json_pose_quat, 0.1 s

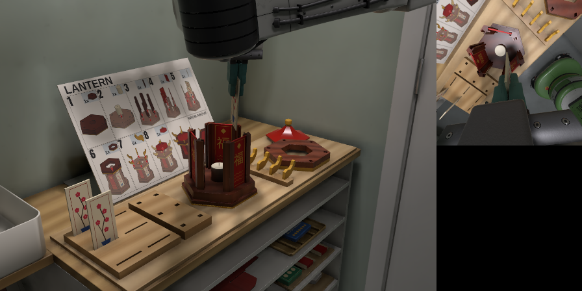R 700 42 268, 10 -5 -99, -61 -79 -2, 6. Base. Camera 92 784 527, 62 -69 -38, -75 -66 -1
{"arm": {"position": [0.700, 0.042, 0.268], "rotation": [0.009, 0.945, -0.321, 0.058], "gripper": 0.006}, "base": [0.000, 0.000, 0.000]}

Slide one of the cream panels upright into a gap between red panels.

{"arm": {"position": [0.703, 0.013, 0.266], "rotation": [0.018, 0.960, -0.271, 0.066], "gripper": 0.000}}
